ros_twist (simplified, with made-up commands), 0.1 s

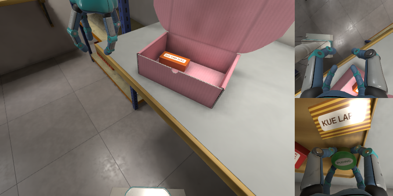R 250 -730 804, -1 -11 -99, 99 -14 0, 49, tips 0 -31 122, 30 0 123, 0 31 123, -31 0 123. L 454 125 923, -1 20 -98, 67 73 14, 54, tips 0 34 123, 34 0 123, 0 -33 123, -34 0 123. Base. Head 1 51. Camera 152 2 1090, 63 2 -78, 2 -100 0

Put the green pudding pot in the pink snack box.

right_twist: {linear: {x: 0.007, y: -0.001, z: 0.184}, angular: {x: 0.00, y: 0.00, z: 0.00}}
right_gripper: {position: 0.034}
right_thumb: {thumb_x: 0.000, thumb_y: 0.000, thumb_z: 0.000}
right_index: {index_x: 0.000, index_y: 0.000, index_z: 0.000}
right_middle: {middle_x: 0.000, middle_y: 0.000, middle_z: 0.000}
right_ring: {ring_x: 0.000, ring_y: 0.000, ring_z: 0.000}
left_twist: {linear: {x: 0.000, y: 0.000, z: 0.000}, angular: {x: 0.00, y: 0.00, z: 0.00}}
left_gripper: {position: 0.054}
left_thumb: {thumb_x: 0.000, thumb_y: 0.000, thumb_z: 0.000}
left_index: {index_x: 0.000, index_y: 0.000, index_z: 0.000}
left_middle: {middle_x: 0.000, middle_y: 0.000, middle_z: 0.000}
left_ring: {ring_x: 0.000, ring_y: 0.000, ring_z: 0.000}
cmd_vel: {linear: {x: 0.000, y: 0.000}, angular: {z: 0.00}}
head: {pan: 0.00, tilt: 0.00}
